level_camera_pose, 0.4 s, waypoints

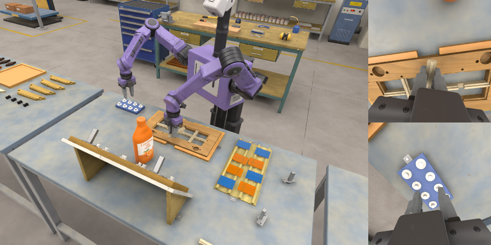R -315 757 1241, 0 100 0, -78 0 -62, 35. L -27 795 932, 0 100 -1, -69 1 72, 15. Base. Camera 865, 2 61 79, 100 -4 0
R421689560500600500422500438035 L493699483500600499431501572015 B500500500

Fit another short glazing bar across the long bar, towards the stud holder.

L483704506500600500412500547000
